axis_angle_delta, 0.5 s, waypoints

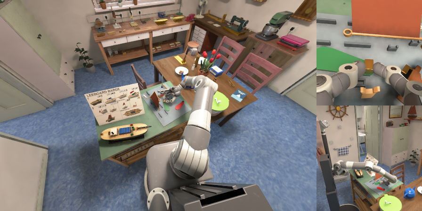R 637 -60 36, -21 79 -57, 94 32 9, 10, tips 0 -18 175, 30 111 168, 0 15 178, -30 113 166. Camera 11 142 869, 56 -11 -82, -20 -98 0

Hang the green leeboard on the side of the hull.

position: 0.0 0.0 4.2; gripper: 0.0; thumb: 0.0 1.1 -0.4; index: 0.0 -0.5 0.3; middle: 0.0 -1.7 -0.7; ring: 0.0 -1.5 0.9
